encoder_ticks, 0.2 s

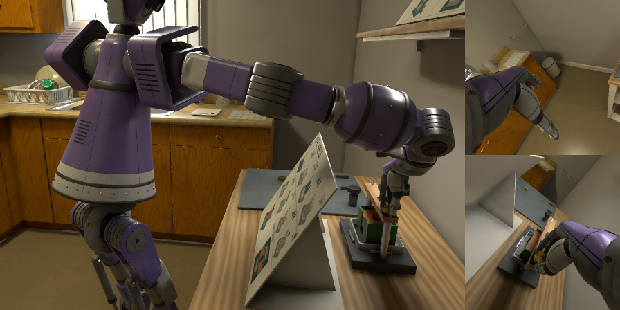R joints 114 106 -118 52 135 -76 -94, 189 -673 1016, 1 1 -100, 85 52 2, 24, tips 14 26 125, 24 65 126, 6 66 126, -10 40 66. L joints 51 44 -23 121 43 -101 38, 463 227 1122, 0 0 -100, -100 0 0, 96, tips 15 12 123, 21 -106 124, 4 -106 125, -13 -107 122. Torso joints 528. Base. Camera -619 -858 1356, 75 59 -29, 62 -79 2
3345,3250,707,2644,3585,1186,975,24,14,26,125,24,65,126,6,66,126,-10,40,66,2631,2549,1785,3423,2533,900,2477,96,15,12,123,21,-106,124,4,-106,125,-13,-107,122,528,0,0,2048

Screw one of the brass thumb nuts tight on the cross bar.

3310,3329,775,2776,3520,1310,1167,8,15,38,122,23,62,125,6,63,124,-10,40,65,2637,2551,1789,3429,2537,894,2479,96,15,12,123,21,-106,124,4,-106,125,-13,-107,122,526,0,0,2048
